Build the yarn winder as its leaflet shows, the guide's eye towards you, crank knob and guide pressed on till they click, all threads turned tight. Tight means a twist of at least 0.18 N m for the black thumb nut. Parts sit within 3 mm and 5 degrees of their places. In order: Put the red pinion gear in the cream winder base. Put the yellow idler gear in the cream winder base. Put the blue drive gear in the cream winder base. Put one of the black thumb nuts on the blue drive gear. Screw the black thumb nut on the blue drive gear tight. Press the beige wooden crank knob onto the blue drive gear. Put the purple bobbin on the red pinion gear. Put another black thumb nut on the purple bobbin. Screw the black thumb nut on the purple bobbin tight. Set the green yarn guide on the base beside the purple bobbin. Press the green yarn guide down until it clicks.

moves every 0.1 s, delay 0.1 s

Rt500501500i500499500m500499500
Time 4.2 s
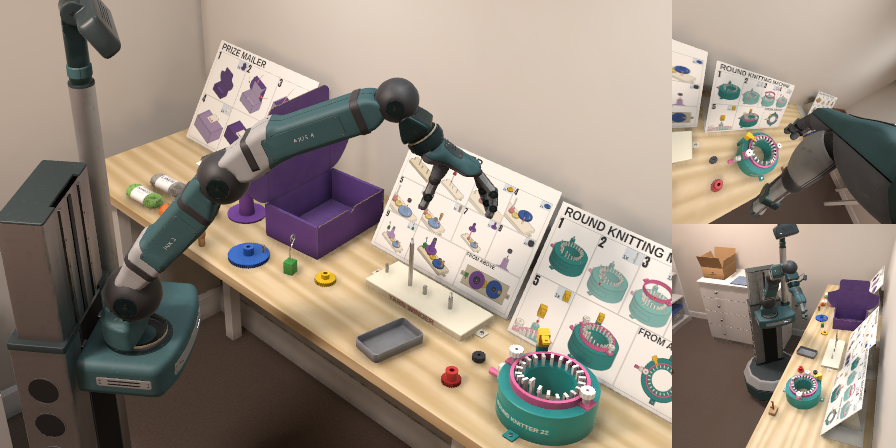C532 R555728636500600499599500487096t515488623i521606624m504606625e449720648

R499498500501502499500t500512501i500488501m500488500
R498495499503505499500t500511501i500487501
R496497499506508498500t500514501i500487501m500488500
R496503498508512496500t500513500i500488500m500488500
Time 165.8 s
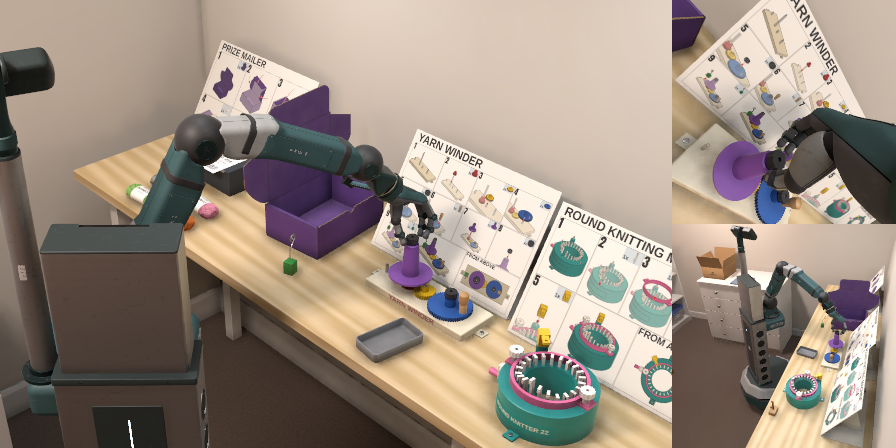C532 R543791713515597483579498562038t515520624i521573625m504573625e436712670

R498501501492487493500
R498501501493489494500
R499501501495492495500
R499501501497495497500
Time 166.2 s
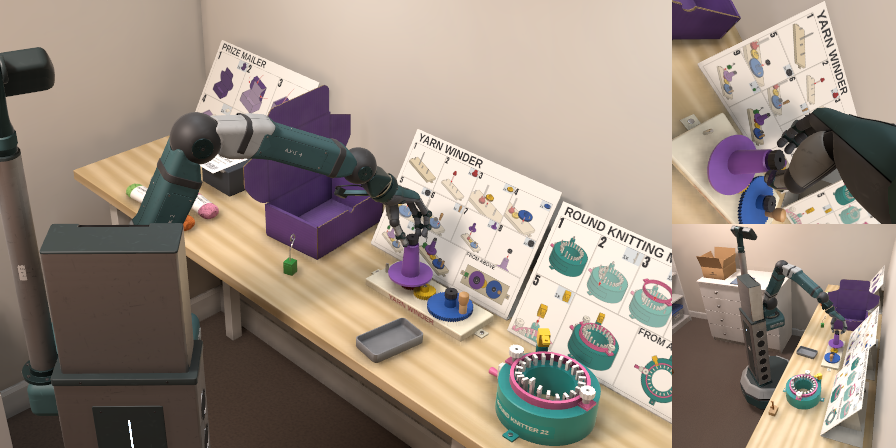C532 R543791713529593476566499575038t515520624i521573625m504573625e435711670

R499501500498497498500
hold
hold
hold
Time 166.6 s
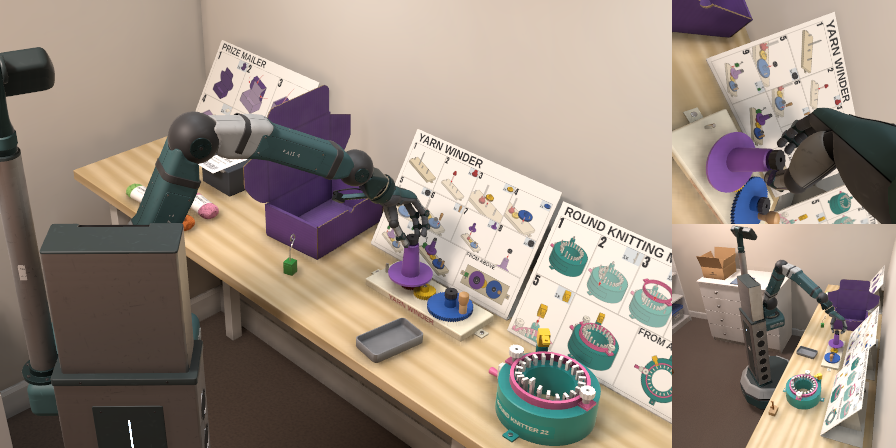C532 R543792713533591474562500579038t515520624i521573625m504573625e434711670

hold
Rt500505500i500496500m500495500
hold
Ri500496500m500495500
Rt500503500i500496500m500495500
Rt500499500i500496500m500495500
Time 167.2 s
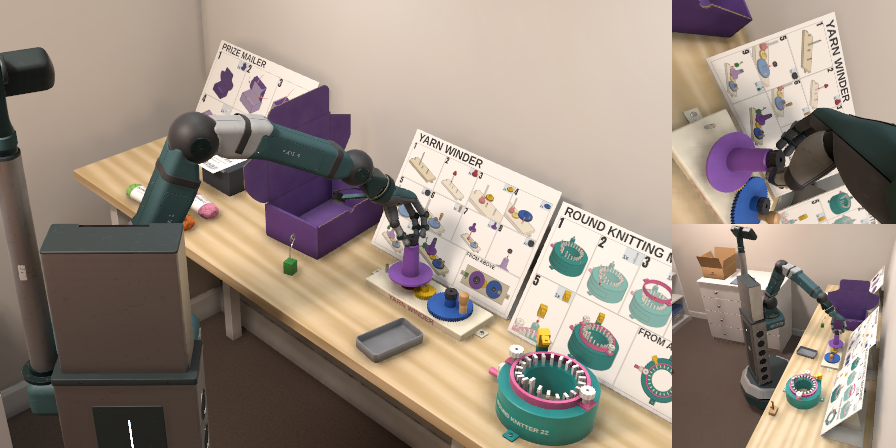C532 R543792713533591474562500579030t515524624i521569625m504569625e434711670

Ri500496500m500495500
Ri500496500m500495500
Ri500496500m500495500
Ri500496500m500495500
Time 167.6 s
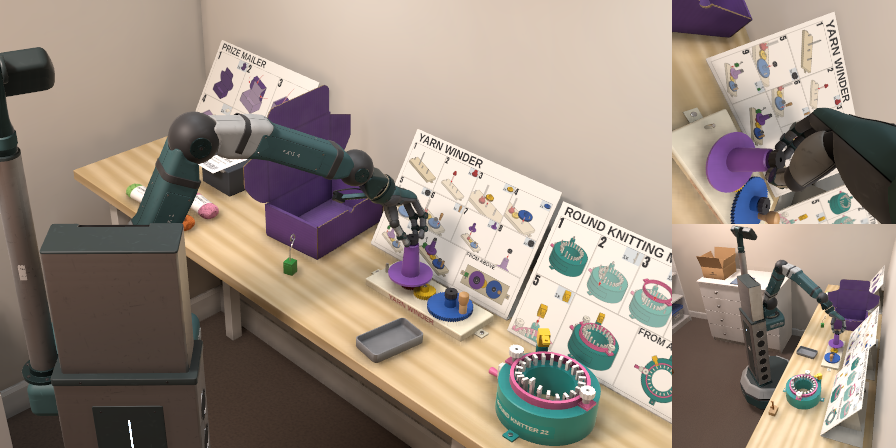C532 R543792713533591474562500579025t515523624i521564625m504562626e434711670

Rt500501500i499500500m500499499
Rt501511498i499495498m500497498
Rt502520495i499489496m501494497
Rt503526492i499484494m501491496
Rt502521494i500487495m501492496
R500500500501502502500t501516496i500488496m500493497
R500500500504506505500i500489497
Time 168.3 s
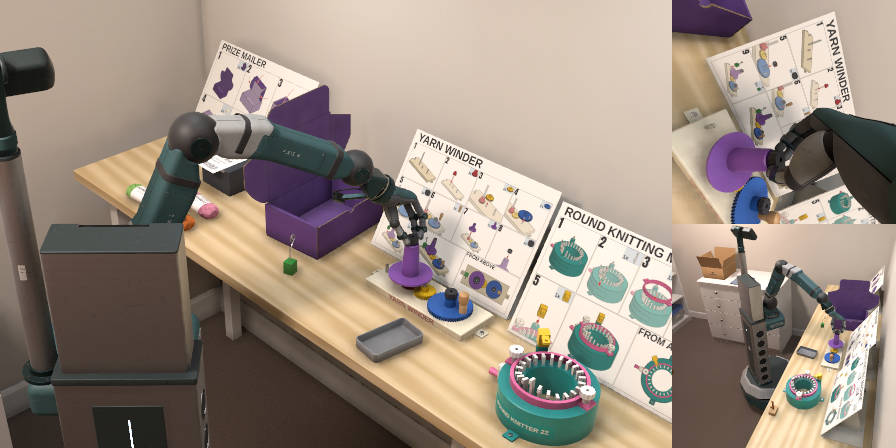C532 R543792713533591474562500578020t515526624i521562625m504560625e434711670

R500500499506509507500
R501499499507512507500t502518495i499488496
R501499499508513508500t503520494i499486495m501492497
R501499498509514507500t504523493i499485495m501491497
